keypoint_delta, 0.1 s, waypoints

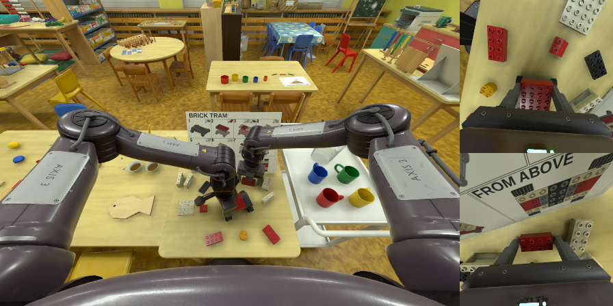R 89 649 365, -1 100 0, 97 0 -24, 75. L -18 617 233, 1 100 0, -37 0 93, 62. Base. Head -1 50. Camera 667, 0 77 64, 100 0 0

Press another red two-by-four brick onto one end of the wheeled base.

R500501499537500493464500510 L501502501493500511504500488 B500500501 E501500
